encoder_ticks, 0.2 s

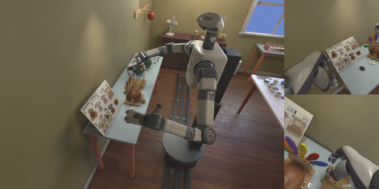R joints 58 50 -69 99 41 -60 61, 619 -226 919, 4 13 -99, 100 -8 3, 22, tips 15 28 124, 24 65 125, 6 65 125, -10 41 62, -22 40 56. L joints -6 46 35 104 89 -74 -20, 470 441 1027, 22 -41 -88, -91 25 -34, 13, tips 17 -27 106, 18 -66 108, 7 -44 74, -10 -41 66, -21 -39 60. Torso joints 742. Base. Camera 349 1047 1708, 9 -77 -63, -99 -15 4
2705,2616,1258,3176,2512,1365,2740,22,15,28,124,24,65,125,6,65,125,-10,41,62,-22,40,56,1980,2577,2442,3232,3063,1206,1821,13,17,-27,106,18,-66,108,7,-44,74,-10,-41,66,-21,-39,60,742,0,0,2048

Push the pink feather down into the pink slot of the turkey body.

2711,2620,1230,3153,2469,1320,2700,23,15,28,124,24,65,125,6,65,125,-10,41,64,-22,40,58,1981,2577,2441,3232,3063,1206,1821,13,17,-27,106,18,-66,108,7,-44,74,-10,-41,66,-22,-39,59,742,0,0,2048
